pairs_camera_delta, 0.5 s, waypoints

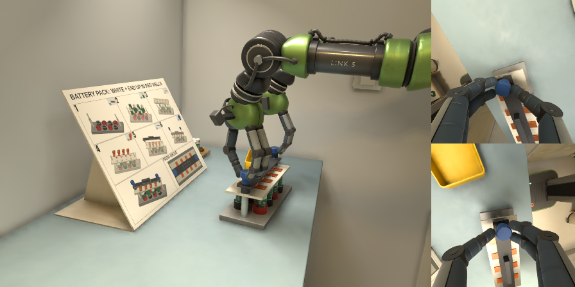R 152 9 909, 12 98 17, 89 -3 -45, 22, tips 0 -21 145, 12 18 147, -12 18 147. L 63 55 719, 7 99 11, -63 -4 78, 22, tips 0 21 146, 12 -18 147, -12 -18 146. Base. Camera 348, 4 -97 -25

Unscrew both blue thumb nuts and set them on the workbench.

R: position x=+2 y=+0 z=+1 rotation rx=-2.7 ry=+66.1 rz=+17.3 grip=+8 thumb thumb_x=+0 thumb_y=-2 thumb_z=+1 index index_x=+0 index_y=+6 index_z=+0 middle middle_x=+0 middle_y=+5 middle_z=+0 | L: position x=+1 y=+0 z=+0 rotation rx=-2.4 ry=+66.2 rz=+17.3 grip=+8 thumb thumb_x=+0 thumb_y=+4 thumb_z=+0 index index_x=+0 index_y=-4 index_z=+0 middle middle_x=+0 middle_y=-4 middle_z=+0 | base forward=+0 left=+0 turn_left=+0.0
